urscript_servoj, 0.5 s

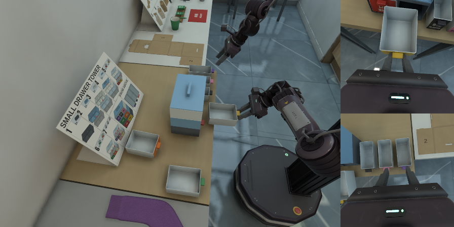R joints 90 66 -124 110 -32 -29 -58, 508 -300 148, 50 0 -87, 0 -100 0, 48. L joints 42 17 -104 95 -2 -80 -71, 388 -36 48, 61 5 -79, 7 -100 -1, 27. Torso joints 861. Base. Camera 584 577 812, 13 -59 -79, -98 -17 -4
servoj([1.5749, 1.1518, -2.1672, 1.9160, -0.5575, -0.5066, -1.0199]) # right
rq_move(145) # right
servoj([0.7313, 0.2922, -1.8095, 1.6542, -0.0433, -1.4005, -1.2452]) # left
rq_move(193) # left
set_torso([0.861])
set_base([0.000, 0.000, 0.0000])

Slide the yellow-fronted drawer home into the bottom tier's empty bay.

servoj([1.5747, 1.1505, -2.1669, 1.9166, -0.5582, -0.5079, -1.0186]) # right
servoj([0.7116, 0.1802, -1.7728, 1.5149, -0.0601, -1.3759, -1.2530]) # left
rq_move(255) # left
set_base([0.000, 0.000, 0.0002])
